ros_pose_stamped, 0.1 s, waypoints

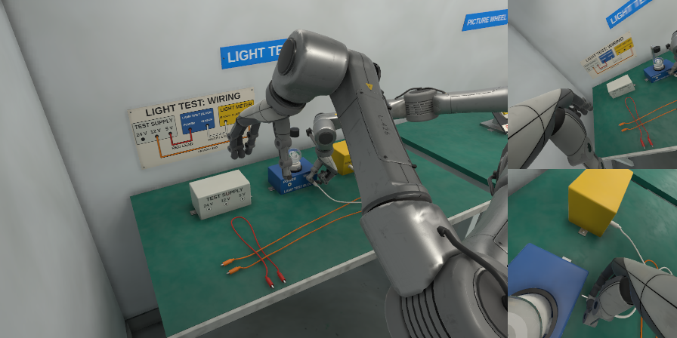R 706 0 36, 29 44 -85, -36 -77 -52, 0, tips 18 41 122, 19 61 123, 7 49 68, -11 47 60. L 450 505 452, 0 0 -100, -100 0 0, 104, tips 9 10 133, 25 -112 135, 7 -113 135, -11 -113 131. Base. Camera 45 898 777, 64 -57 -52, -68 -73 -4
right_pose: {position: {x: 0.7063, y: -0.0001, z: 0.0357}, orientation: {x: -0.937, y: 0.218, z: -0.097, w: 0.256}}
right_gripper: {position: 0.0000}
right_thumb: {thumb_x: 0.0181, thumb_y: 0.0406, thumb_z: 0.1216}
right_index: {index_x: 0.0191, index_y: 0.0611, index_z: 0.1227}
right_middle: {middle_x: 0.0072, middle_y: 0.0491, middle_z: 0.0676}
right_ring: {ring_x: -0.0108, ring_y: 0.0470, ring_z: 0.0603}
left_pose: {position: {x: 0.4496, y: 0.5046, z: 0.4522}, orientation: {x: 0.707, y: -0.707, z: -0.001, w: 0.002}}
left_gripper: {position: 0.1037}
left_thumb: {thumb_x: 0.0088, thumb_y: 0.0099, thumb_z: 0.1331}
left_index: {index_x: 0.0249, index_y: -0.1125, index_z: 0.1348}
left_middle: {middle_x: 0.0065, middle_y: -0.1125, middle_z: 0.1353}
left_ring: {ring_x: -0.0114, ring_y: -0.1132, ring_z: 0.1313}
base: {forward: 0.0000, left: 0.0000, turn_left: 0.000}

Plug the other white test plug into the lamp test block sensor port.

right_pose: {position: {x: 0.6456, y: -0.0034, z: 0.0324}, orientation: {x: -0.966, y: 0.203, z: -0.085, w: 0.138}}
right_gripper: {position: 0.0004}
right_thumb: {thumb_x: 0.0211, thumb_y: 0.0625, thumb_z: 0.1107}
right_index: {index_x: 0.0240, index_y: 0.0402, index_z: 0.1098}
right_middle: {middle_x: 0.0071, middle_y: 0.0491, middle_z: 0.0671}
right_ring: {ring_x: -0.0108, ring_y: 0.0470, ring_z: 0.0593}
left_pose: {position: {x: 0.4471, y: 0.5056, z: 0.4527}, orientation: {x: 0.707, y: -0.707, z: 0.000, w: 0.001}}
base: {forward: -0.0002, left: 0.0001, turn_left: 0.000}
